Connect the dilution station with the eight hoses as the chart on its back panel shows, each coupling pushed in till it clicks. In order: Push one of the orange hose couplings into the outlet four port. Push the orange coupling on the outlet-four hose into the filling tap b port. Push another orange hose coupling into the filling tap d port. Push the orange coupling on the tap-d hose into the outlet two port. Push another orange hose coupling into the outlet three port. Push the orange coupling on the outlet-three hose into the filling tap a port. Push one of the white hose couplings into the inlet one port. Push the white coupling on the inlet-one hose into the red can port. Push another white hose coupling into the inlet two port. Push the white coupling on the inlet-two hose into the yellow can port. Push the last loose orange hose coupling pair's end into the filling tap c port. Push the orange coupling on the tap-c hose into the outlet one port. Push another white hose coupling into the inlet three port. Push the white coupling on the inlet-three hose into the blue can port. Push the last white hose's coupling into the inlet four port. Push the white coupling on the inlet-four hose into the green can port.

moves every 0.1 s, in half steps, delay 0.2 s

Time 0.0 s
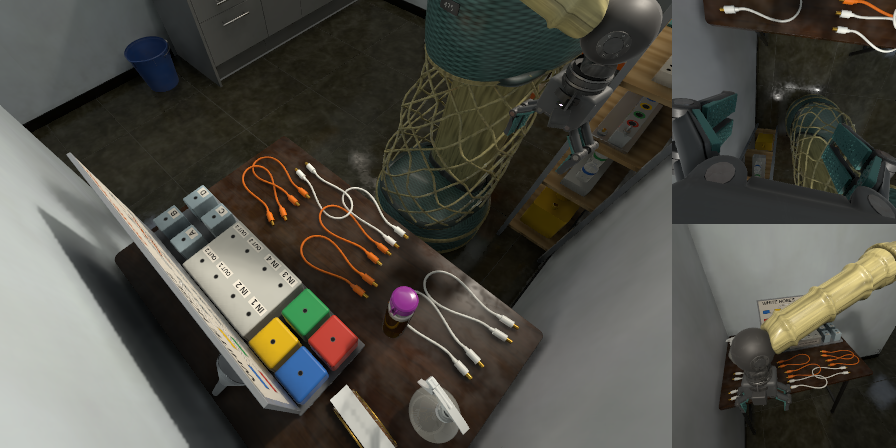C560 R595631367500600500443500582112e502535433

hold
B503500506
B512500520
B523501537
R499504494 B531501551
B535502558
B535502559
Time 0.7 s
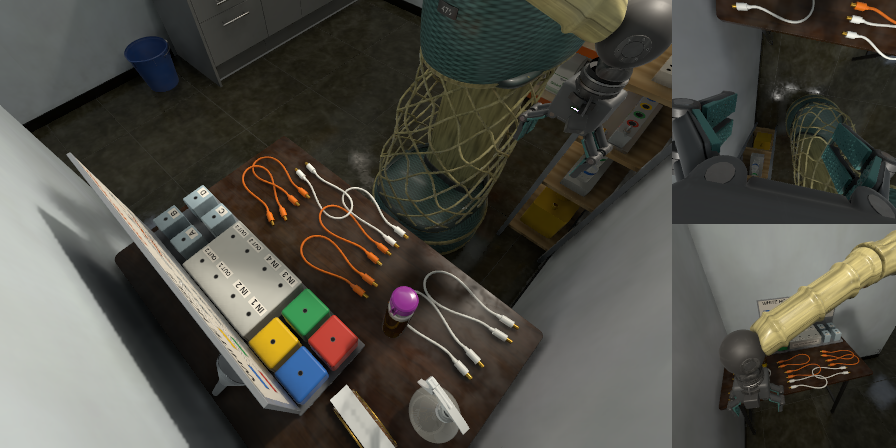C560 R602631361500600500435500576112e502535418

R503498502 B532502552
B524501538
R499498502 B513500519
R499498504
hold
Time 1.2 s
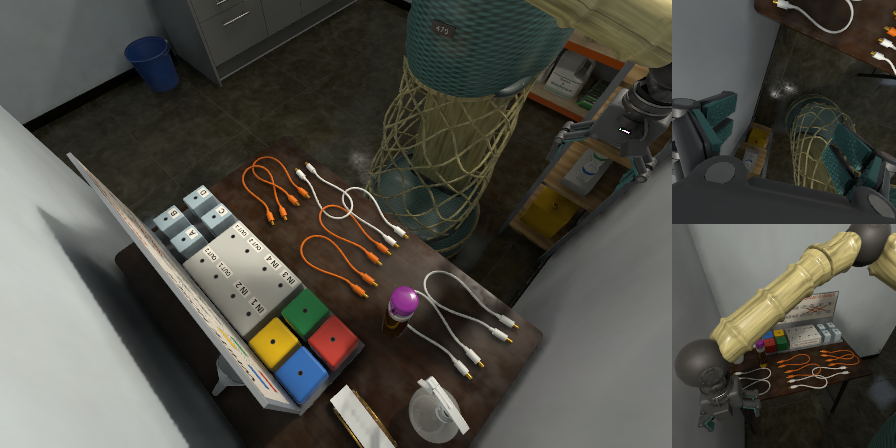C560 R613631353500600500423500564112e506535393

hold
hold
hold
hold
hold
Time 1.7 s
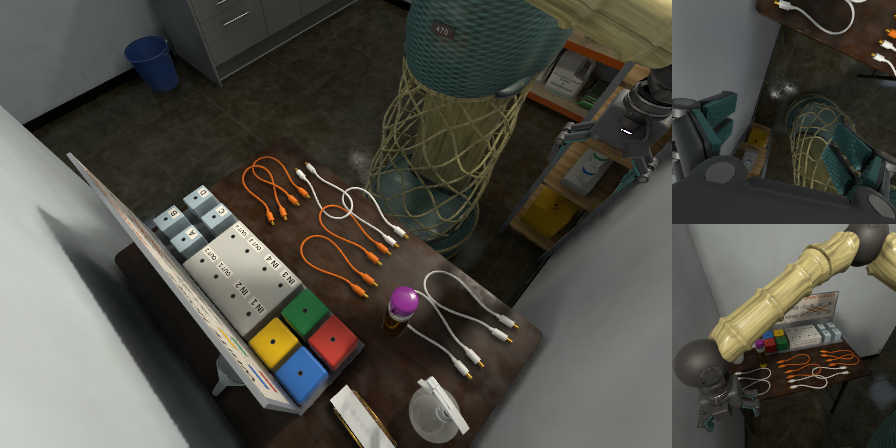C560 R613631353500600500423500564112e506535393

hold
R500474500500502500460
R496448499501506498460
R471442495507516495460
R443454485510526490460
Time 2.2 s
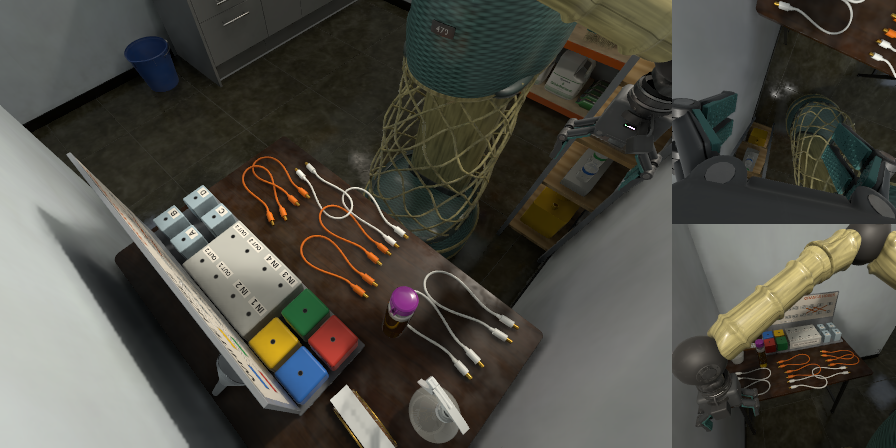C560 R613625353500600500425500566101e505533394

R415490475513532487460
R400526474511534486467
R396542473510536485500e399540527
R398542474511538483500e400542532
R400544474511538483500
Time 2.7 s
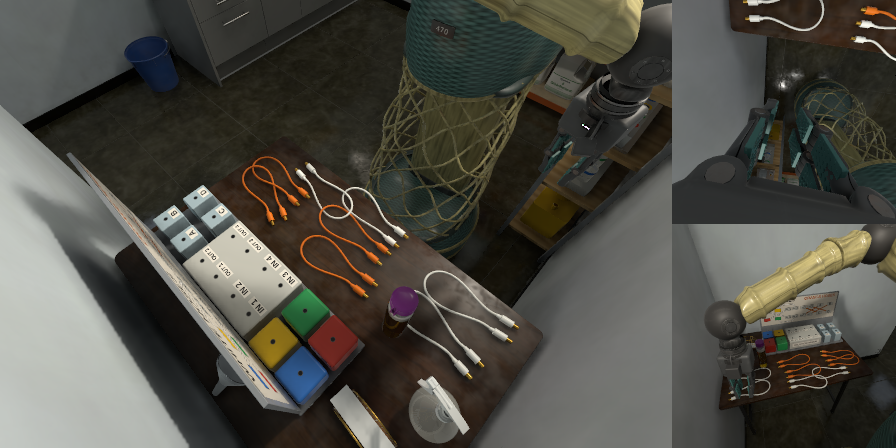C560 R591625347514599508447501585027e481539401

R400548474509540482500
R403550474506542479500
R408550475503542480500
R408550475503540480500
R408548475502540478500
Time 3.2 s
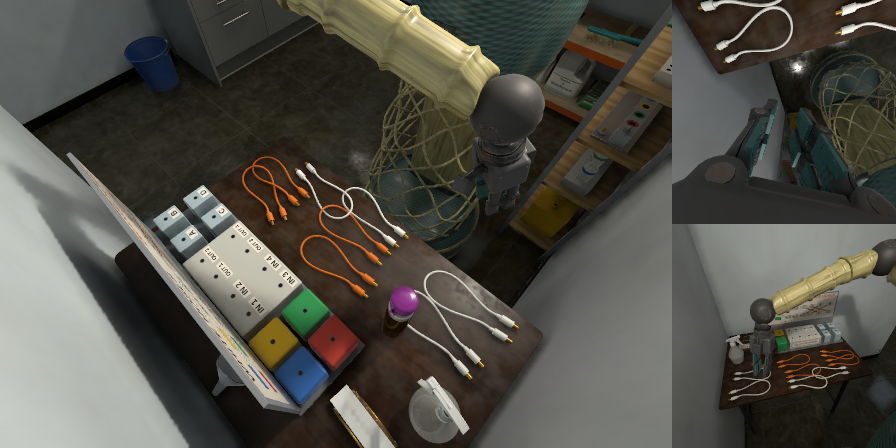C560 R564638340534594506482500598027e455554412

R406550473501542480500e424548560
R405550475498542480500
R406552473495540481500
R406556473495540481500
R406560473494538482500
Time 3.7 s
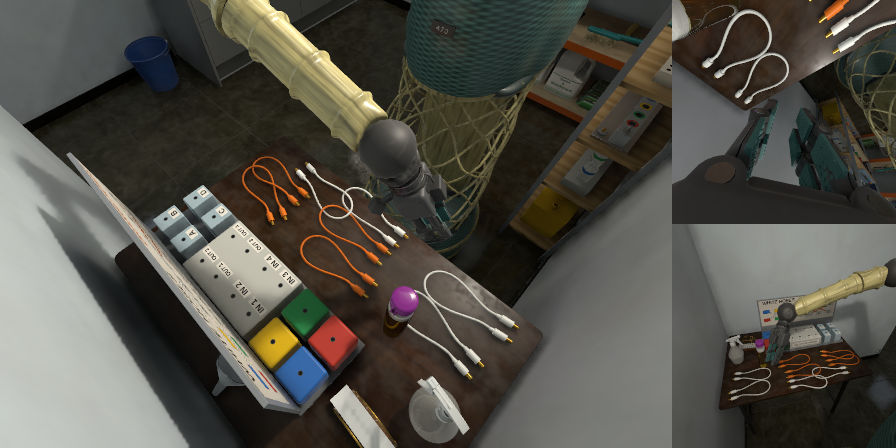C560 R539652333551585489521500598027e435569428

R406562473493538484500
R407562472493534484500
R409564473491532485500
R415576475492530488500e476558542
R429582479492526491500e485556529
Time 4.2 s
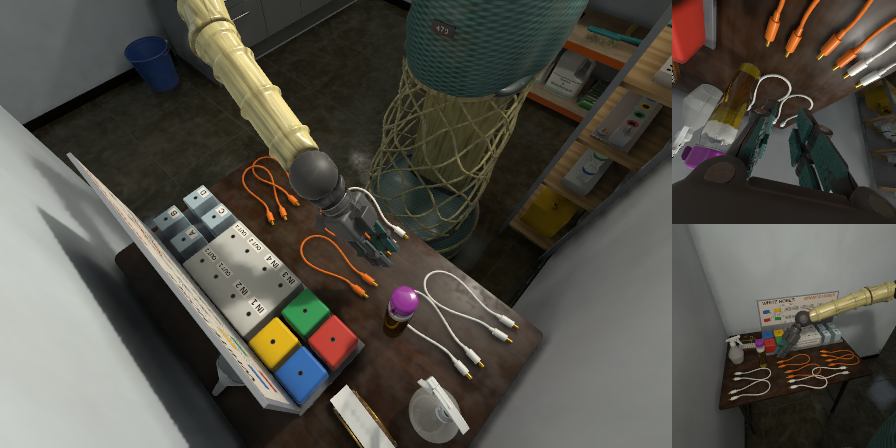C560 R513669326557575466552499585027e423586444

R459572487494516495500
R487554497
R498528499
hold
hold
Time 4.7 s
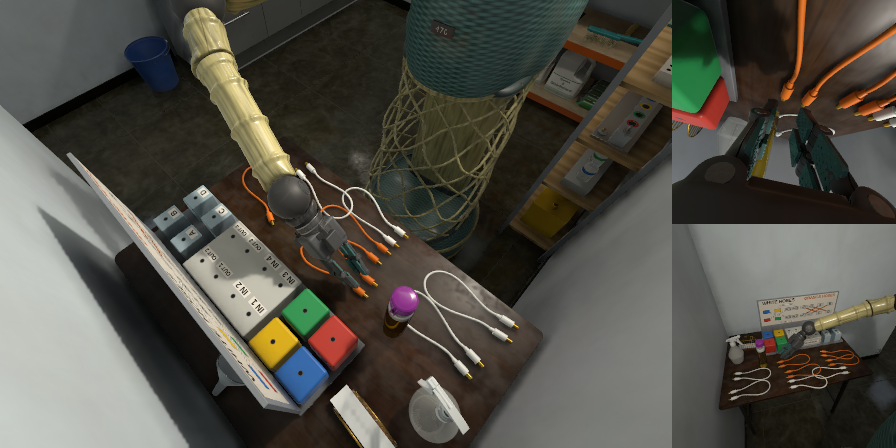C560 R503685323556571456562500578027e421598448

hold
R503500500
hold
hold
R503498500
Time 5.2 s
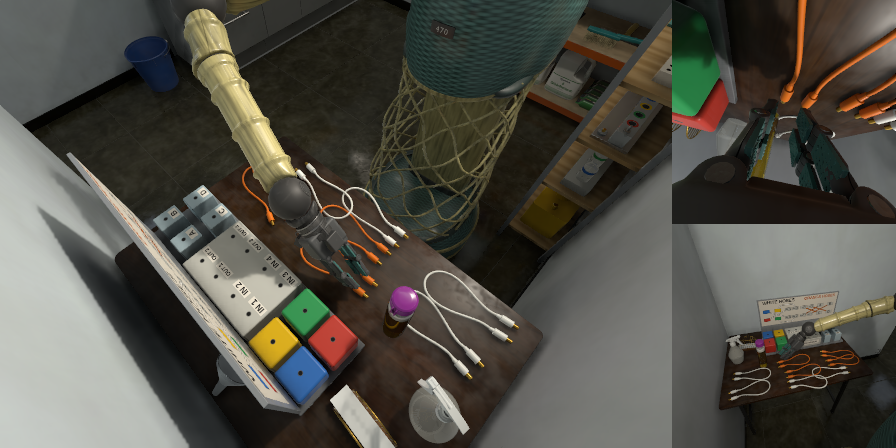C560 R503685323555571456562500578027e421598448

hold
R501500498
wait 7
R499500502
hold
hold
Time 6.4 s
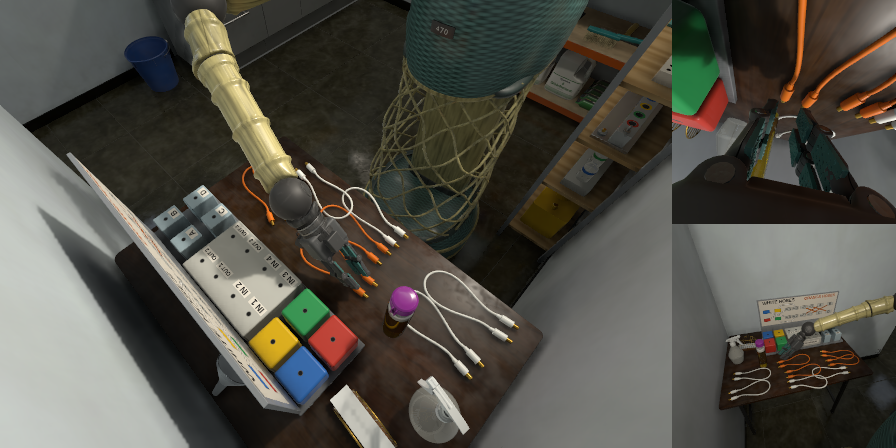C560 R503685323555571456562500578027e421598448

hold
R509518489500502500500
R513536480
R514544483
R507540491
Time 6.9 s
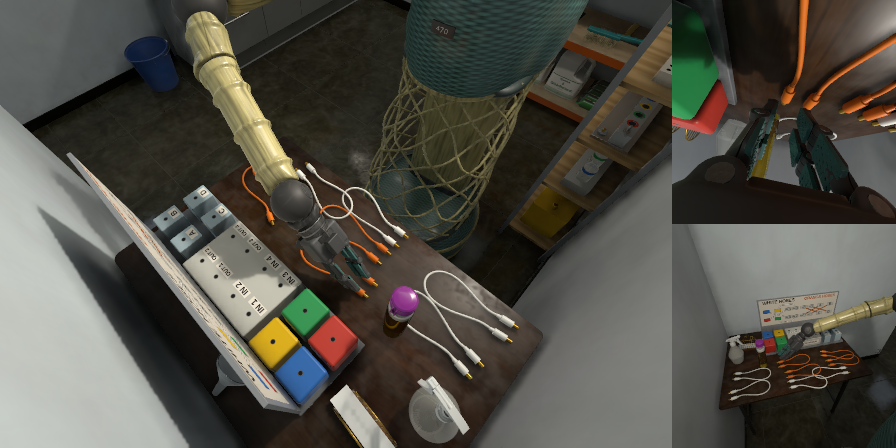C560 R505689321555571456562500578027e422601445

R504526498500502500500
R502516501
hold
R500504500
hold
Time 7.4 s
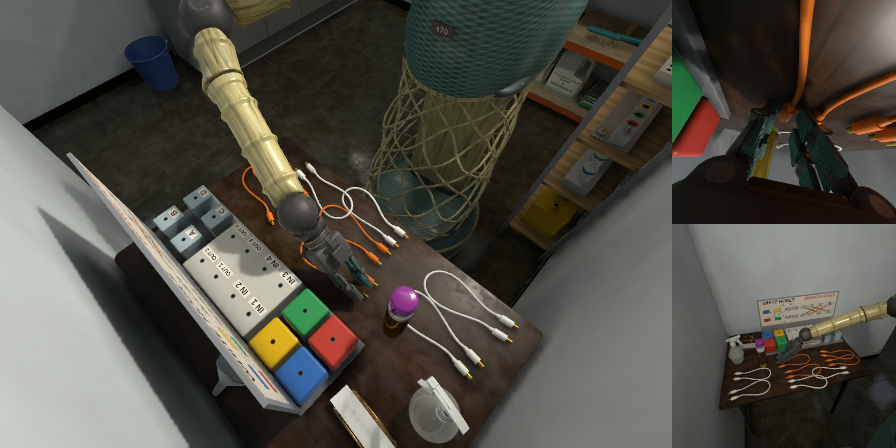C560 R506695320555571455563500578027e424605443

R500504500500500500490
R500504500500500500490
R502504501500500500477
hold
hold
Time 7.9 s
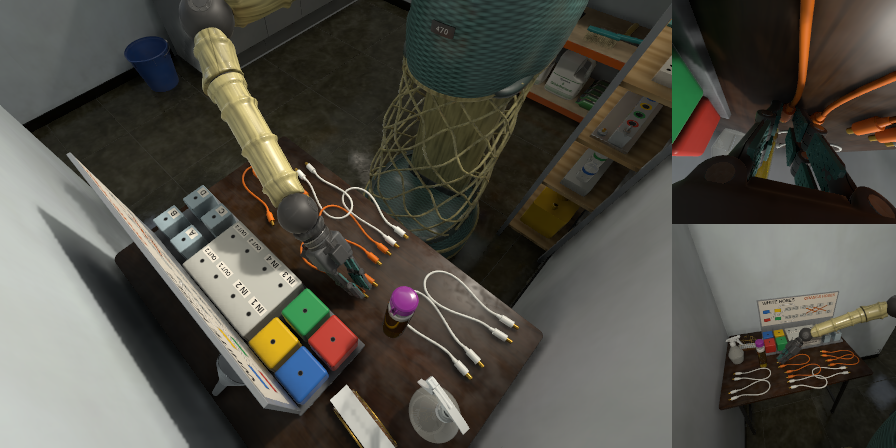C560 R505695320555570455563500577015e424605444

hold
R501504498
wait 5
R502476501502498501500
R499446507505496504500e493446502
R491416531508490509500
R484402562512484514500
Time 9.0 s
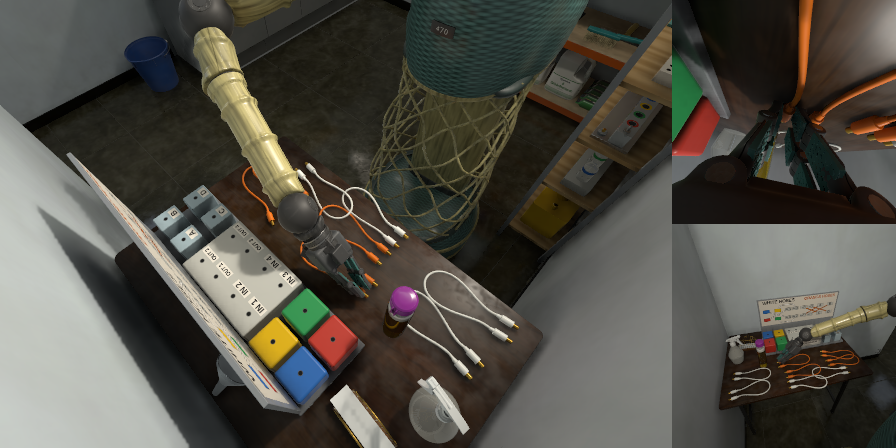C560 R505692320555571456563500578015e423600444

R474408587515482520500
R470420599515480522500
R469424603517476524500
R469424603517474527500
R469426603516474528500e498402547
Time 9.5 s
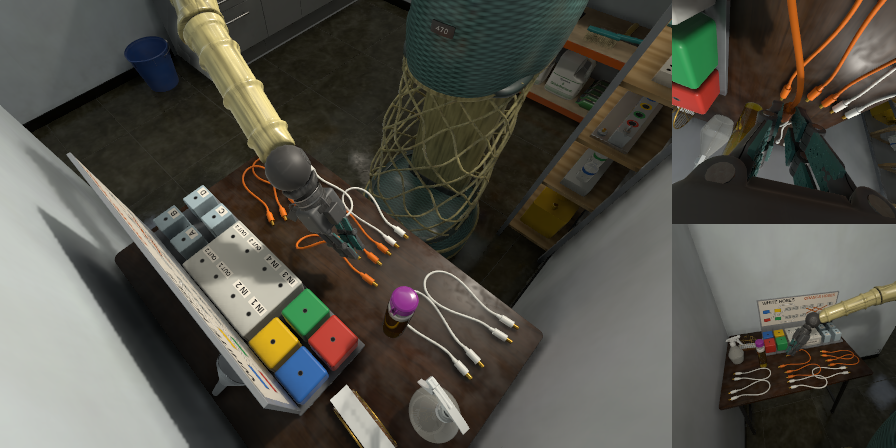C560 R499669340547583471551501586015e417573456

R469426603516474531500
R469426603515472532500
R470428602514472534500
R468428600512472536500
R468426600511472537500
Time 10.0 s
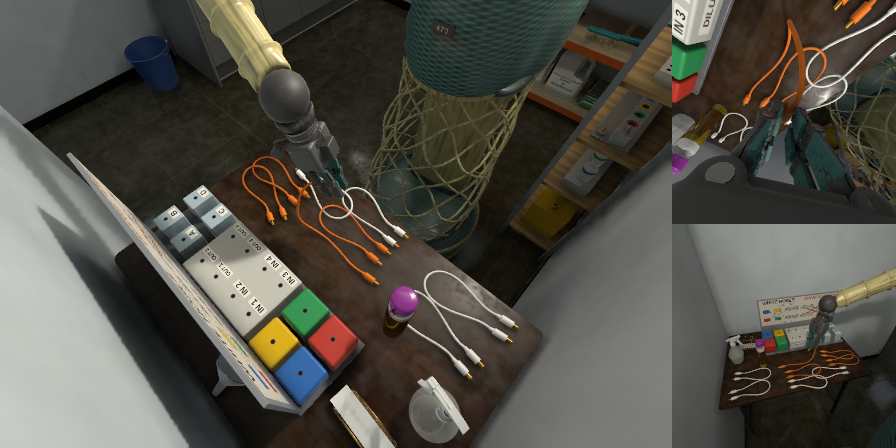C560 R491649368526596491529501596015e418548471

R470426599510472536500
R466430593506470538500
R453450565505468542500
R439472525502466545500
R427506470499468543500
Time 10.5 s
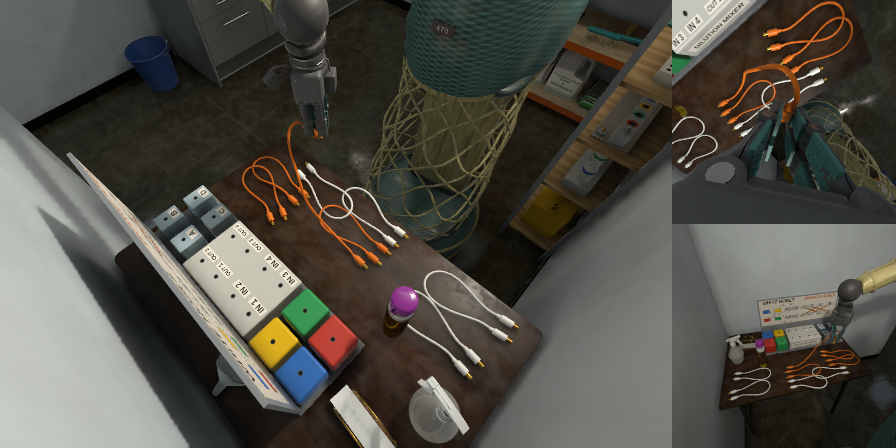C560 R482630394494600498502502600015e422528487

R425534427497470539500
R422548409494472536500e517508421
R423548405490474535500e512520428
R423546408489474532500e507528434
R423546408489476530500
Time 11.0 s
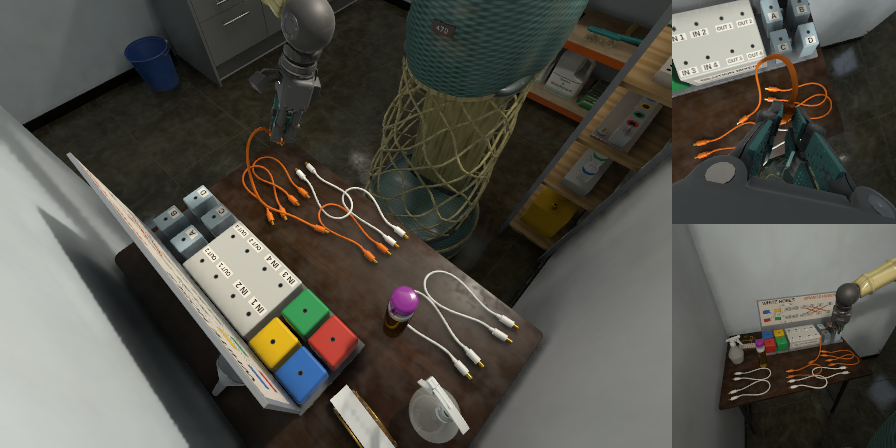C560 R462636380460591490474499597015e427526473

R423550405487476528500
R426556407486478527500
R442578428487480523500e494562447
R461598453488482518500e488576452
R480590477492488514500e490566461
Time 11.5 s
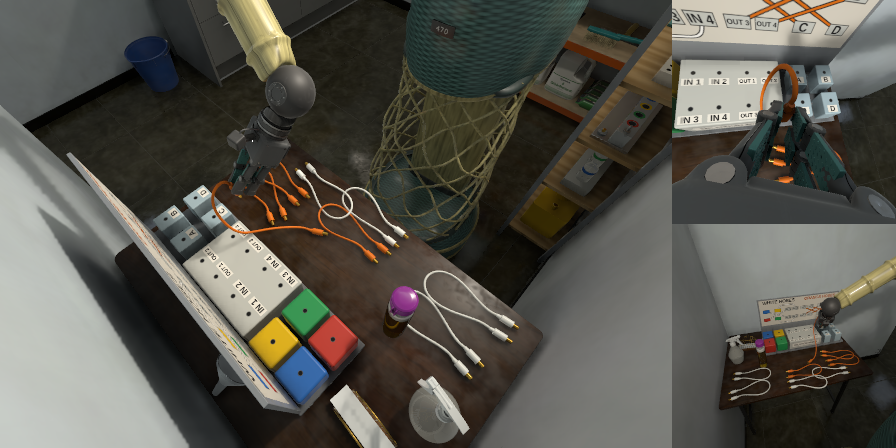C560 R441650356442577472455499590015e428537457

R496564492495494506500
R503534500
hold
hold
hold
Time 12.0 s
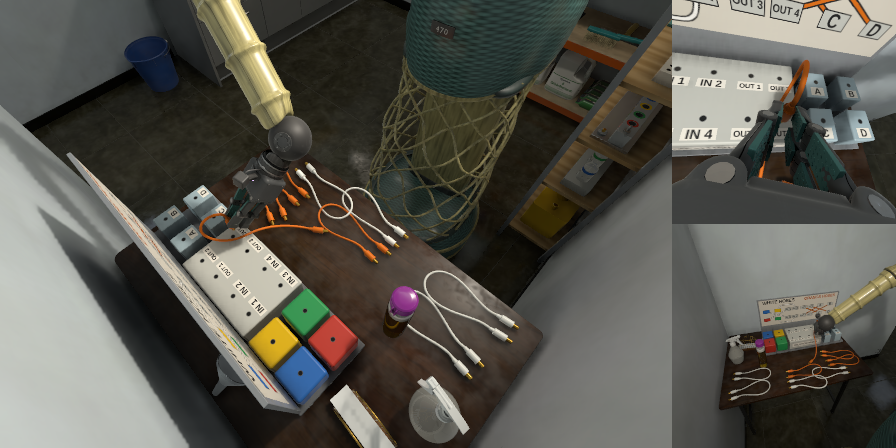C560 R438667351439571464449500586015e427547451

hold
hold
hold
hold
R498514503
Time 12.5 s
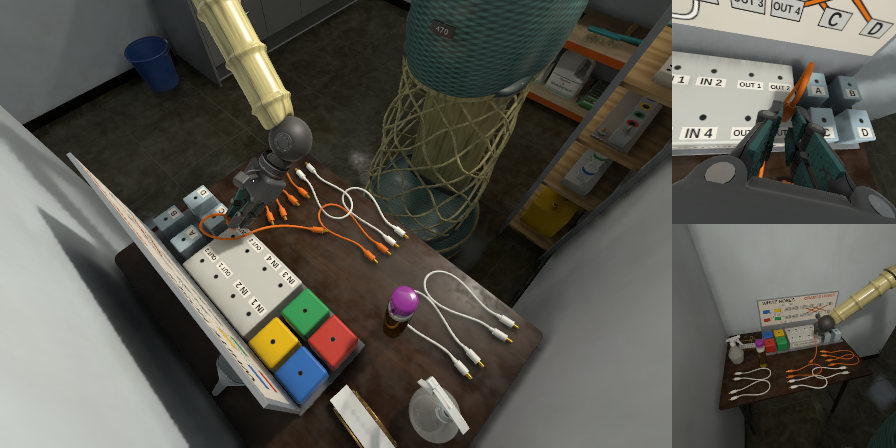C560 R438667351439571464449500586015e427547451

R495526503500500503500
R493526499
R494518495499500502500
hold
hold
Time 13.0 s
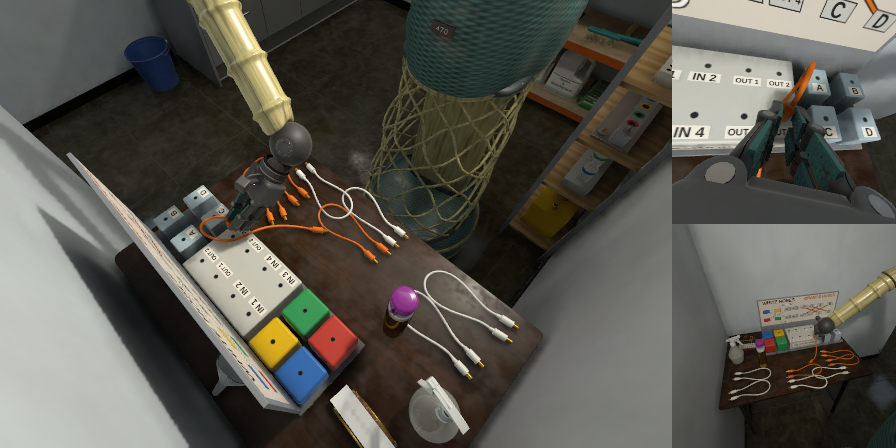C560 R436672351438570464449499586015e426551449

hold
R500500500
hold
R497502498
R495506493
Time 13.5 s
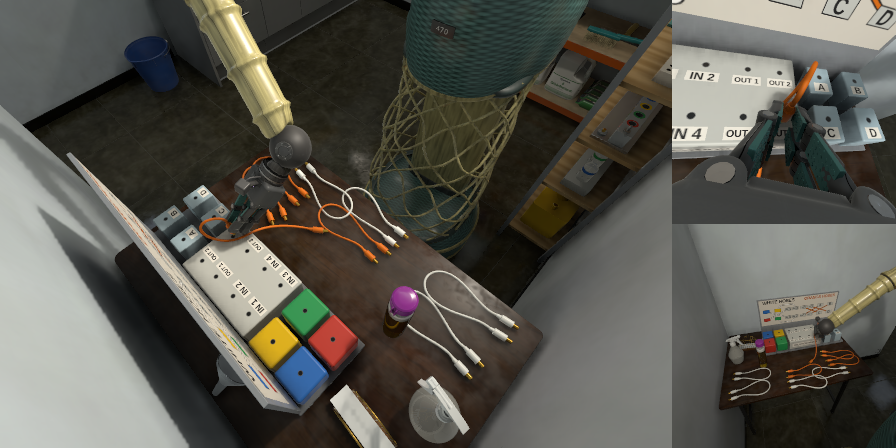C560 R436672351438570464449500586015e426551449

R495508493
R494510495
R497508498
R497510500
hold
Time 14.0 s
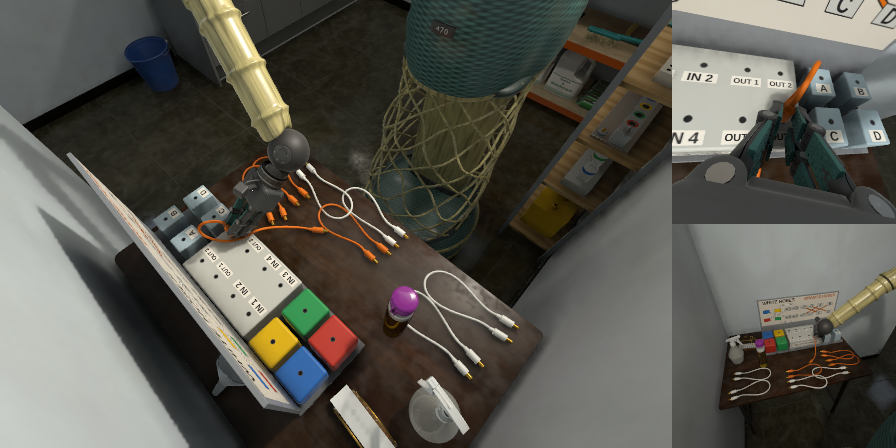C560 R435674350438570464449500586015e426552448

hold
R496506499507500491500
R494502498513500480500
R493502497516500477500e493492518
R493500497513500480500
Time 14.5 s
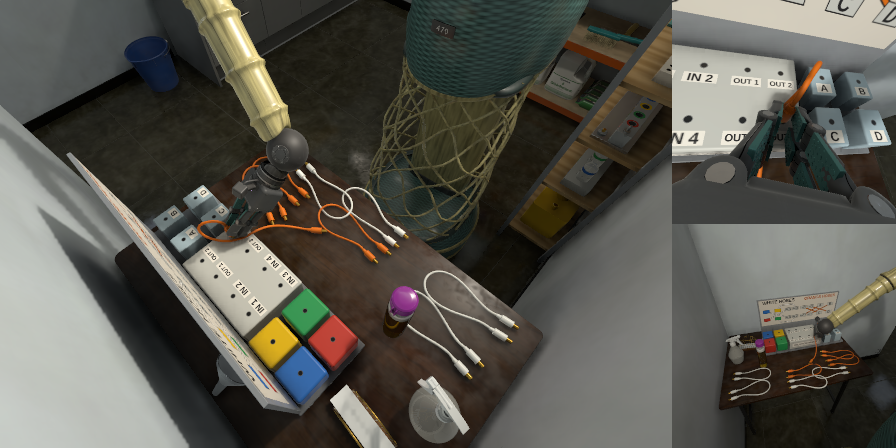C560 R435674350442574465449500586015e426551450

R494502495507500488500
hold
hold
R506502502507500488500
R511502506514500476500
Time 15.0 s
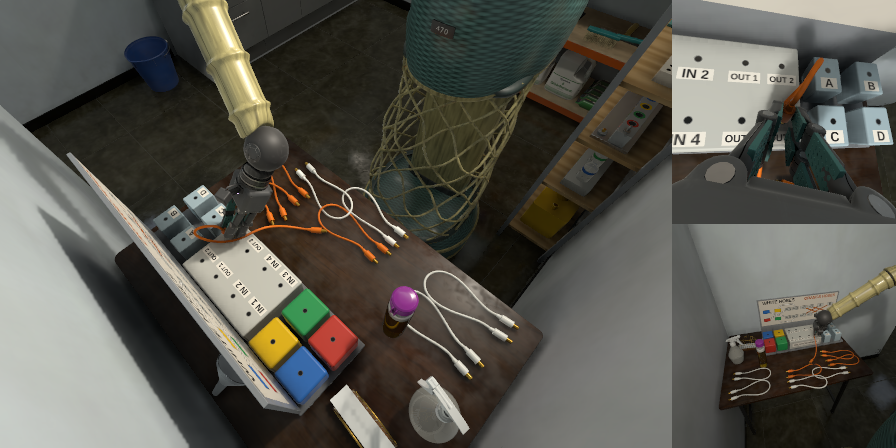C560 R433674349451583472449499586015e425550452

R512500507517500470500
R506500505517500470500
R502500501518500468500
R500500500518500468500
R500498500519500469500
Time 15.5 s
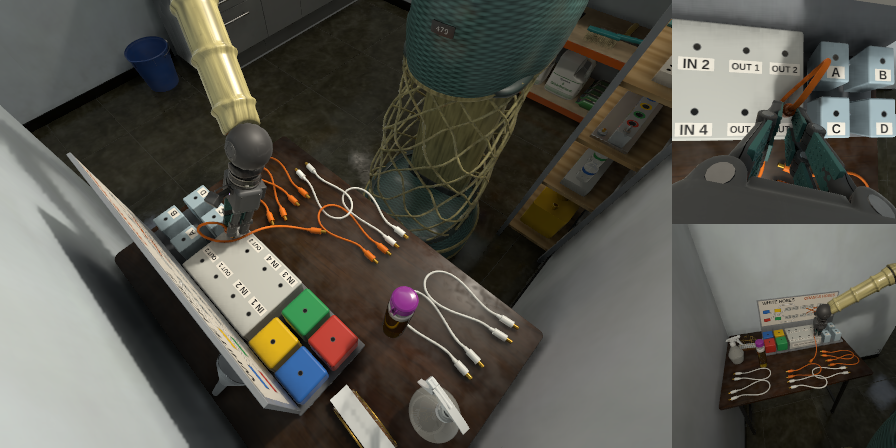C560 R434673350470594483449499586015e423550455

R501500498517500473500
R501510498507500488500
R503520502498500503500
R503526502494500508500
R500530503496500505500
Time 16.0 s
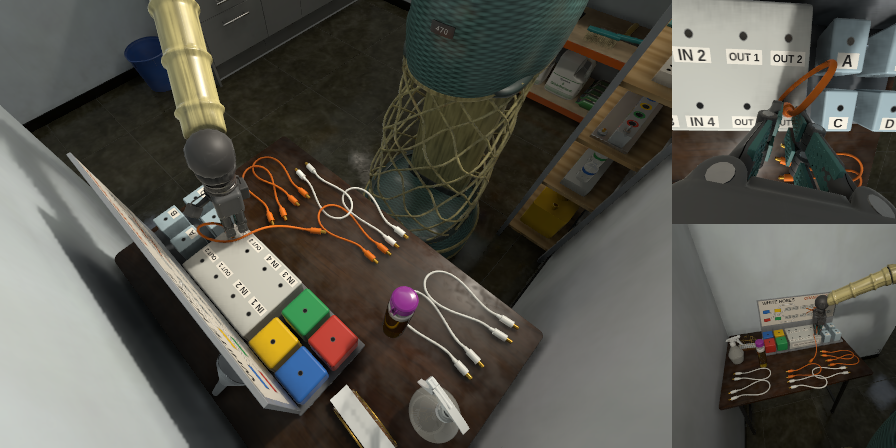C560 R434672350488599494449499586015e422555456

R500528503498498503500
R499528502500498503500
R499526502502500501500
hold
hold
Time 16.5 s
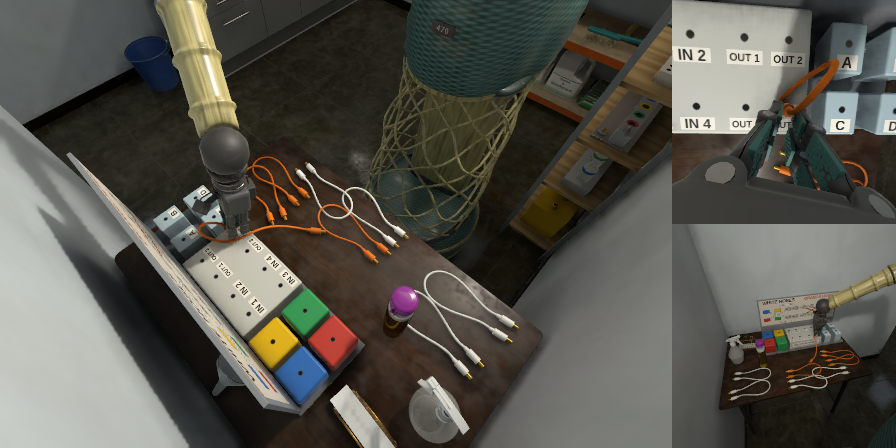C560 R434674350481598489449500586015e422554455

R499510502
R499506502502500497512
hold
R500504500
hold
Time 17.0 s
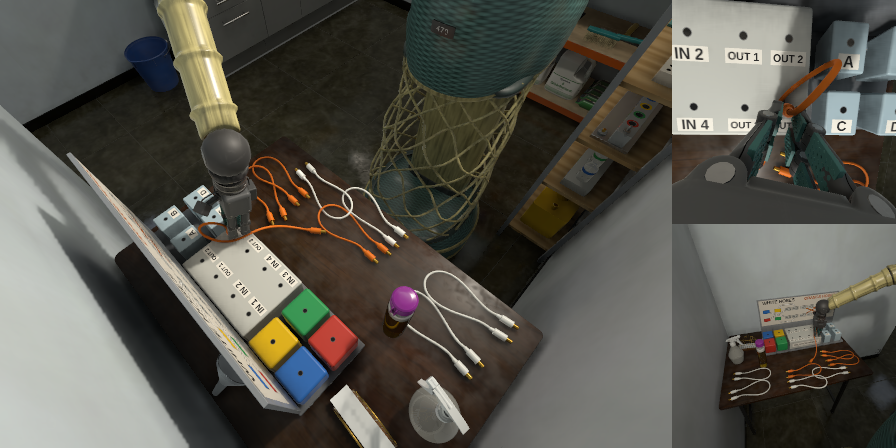C560 R434675350482598490449500586024e422554455

R501500498
hold
hold
R512500507
R523498513
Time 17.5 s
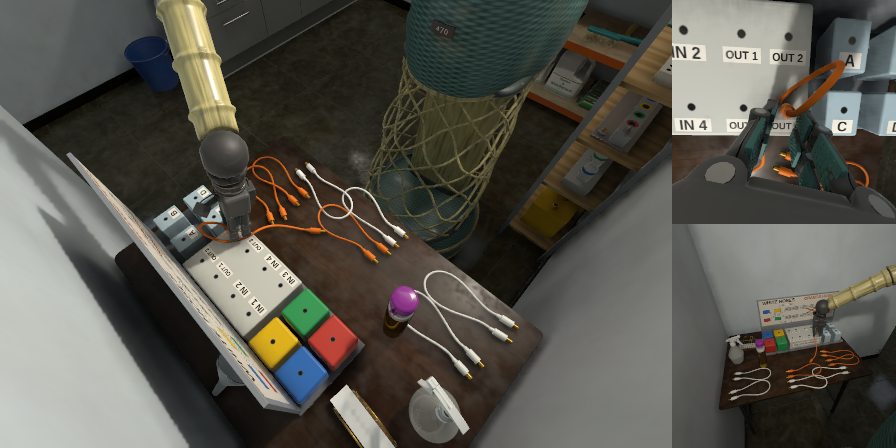C560 R434675350482598490449500586027e422554455

R527494517
R526488516
R518466509502504497500
R509444505505508491500
R512424504510516478500
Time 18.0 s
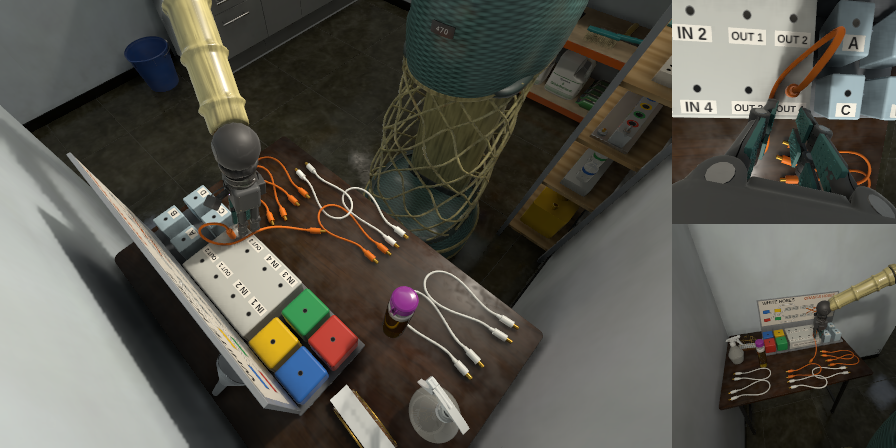C560 R440672354483598490450500586027e422550457

R519418508519528464500
R540452511520534452500
R557498515518536448500
R566530520514536447500
R572544519511536448500
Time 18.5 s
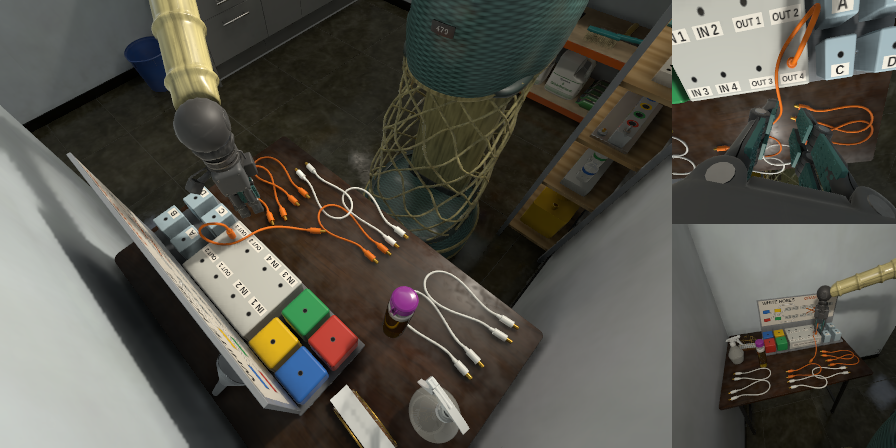C560 R449658357516599504473500596027e419553463

R575552522508536445500
R573558520503536446500
R566572520500536449500
R556580517498532455500
R537576509497520469500
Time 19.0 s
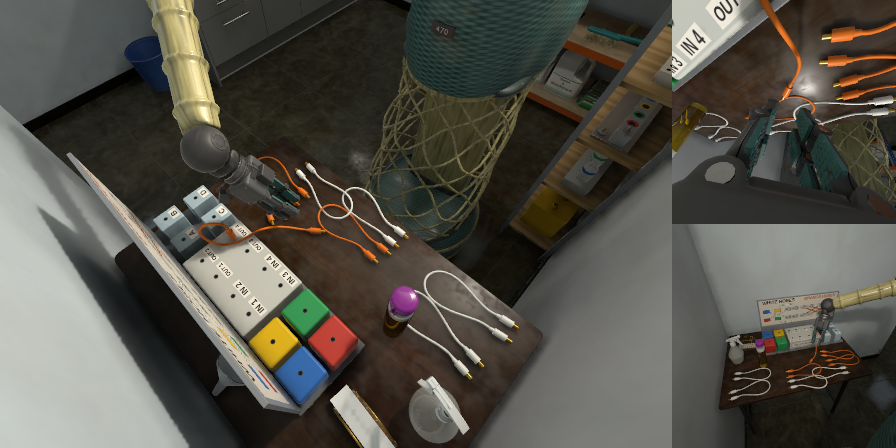C560 R468673362560580497505500600027e411578472

R515560504
R504534501
hold
R500500500500502500500
hold
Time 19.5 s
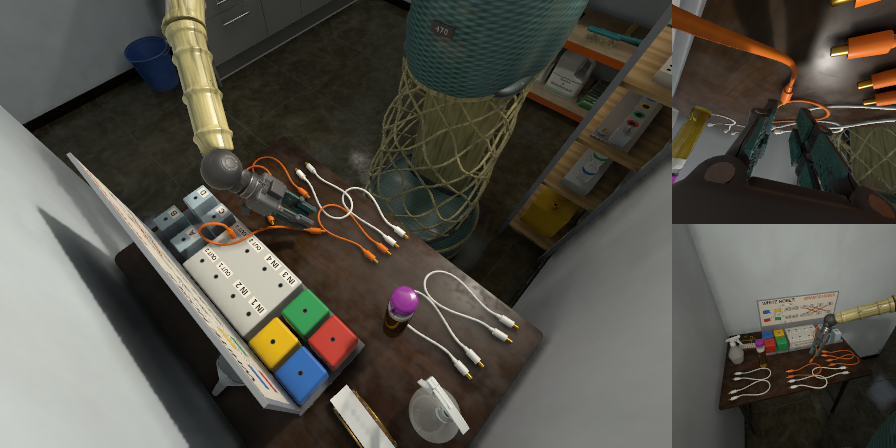C560 R472685363570571490514500599027e410592475

hold
hold
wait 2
R518518494500494500500
R532536489500490500500
R529542490e511522468
